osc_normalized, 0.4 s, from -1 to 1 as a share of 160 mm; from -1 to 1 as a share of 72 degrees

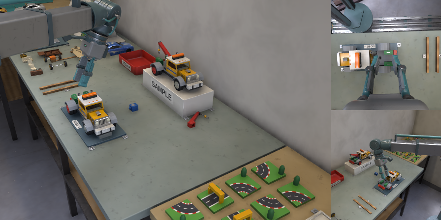R 548 -405 120, -14 44 -89, 95 30 0, 34. Base. Camera -474 -401 620, 82 -23 -53, -26 -96 1

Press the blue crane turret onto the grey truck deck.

[-0.121, -0.605, -0.289, -0.216, -0.074, 0.000, 0.30, 0.000, 0.000, 0.000]
